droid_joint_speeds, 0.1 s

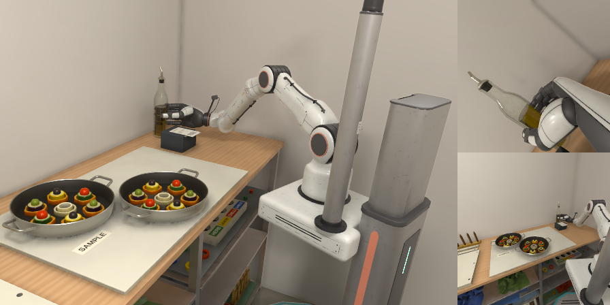R joints 14 62 72 99 74 -73, 897 51 124, 28 96 -1, 96 -28 1, 54, tips 20 29 176, 29 104 178, 5 105 178, -18 104 173, -39 101 155. Torso joints 530. Base. Camera -501 1053 599, 65 -68 -35, -70 -71 8

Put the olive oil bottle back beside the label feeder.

[0.00, 0.08, -0.04, 0.03, 0.03, 0.03, 0.71, 0.000, 0.000, 0.000, 0.000, 0.000, 0.000, 0.000, 0.000, 0.000, 0.000, 0.000, 0.000, 0.000, 0.000, 0.000, -0.001, 0.000, 0.000, 0.00]
